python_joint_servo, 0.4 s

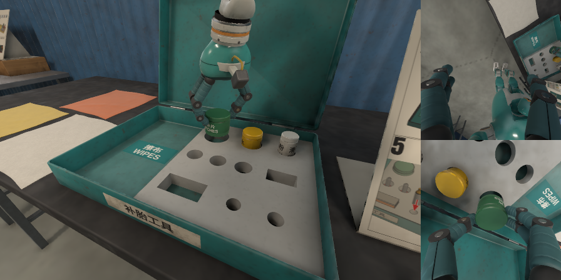R joints 92 69 -94 111 77 -65 -9, 481 -249 87, 24 -5 -97, 26 97 1, 48, tips 0 -33 145, 12 32 147, -12 33 146. L joints 131 60 -86 64 -61 115 -53, 474 233 484, 0 0 -100, 0 -100 0, 126, tips 0 75 145, 12 -74 147, -12 -74 147. Torso joints 483. Base. Head -31 32. Camera 185 -47 241, 73 -44 -52, -52 -85 0
right.servo_j([1.610, 1.212, -1.636, 1.938, 1.350, -1.135, -0.163])
right.gripper.move(0.048)
right.move_thumb(0.000, -0.033, 0.145)
right.move_index(0.012, 0.032, 0.147)
right.move_middle(-0.012, 0.033, 0.146)
left.servo_j([2.286, 1.045, -1.499, 1.119, -1.067, 2.007, -0.928])
left.gripper.move(0.126)
left.move_thumb(0.000, 0.075, 0.145)
left.move_index(0.012, -0.074, 0.147)
left.move_middle(-0.012, -0.074, 0.147)
torso.move(0.483)
base.move(0.000, 0.000, 0.000)
head.move(-0.549, 0.550)

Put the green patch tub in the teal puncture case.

right.servo_j([1.601, 1.209, -1.637, 1.935, 1.340, -1.126, -0.159])
right.gripper.move(0.033)
right.move_thumb(0.000, -0.015, 0.140)
right.move_index(0.012, 0.017, 0.144)
right.move_middle(-0.012, 0.018, 0.143)
left.servo_j([2.285, 1.044, -1.499, 1.118, -1.067, 2.007, -0.928])
head.move(-0.547, 0.550)
